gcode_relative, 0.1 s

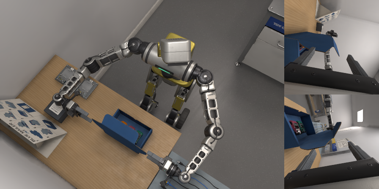R 549 -244 222, 4 100 0, -3 0 100, 99. L 565 155 222, -4 -100 0, -2 0 100, 99. Base. Camera 763 269 1615, -32 -21 -92, -50 87 -3

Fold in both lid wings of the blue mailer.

T2 G91 G1 X0.3 Y-0.2 Z0.3
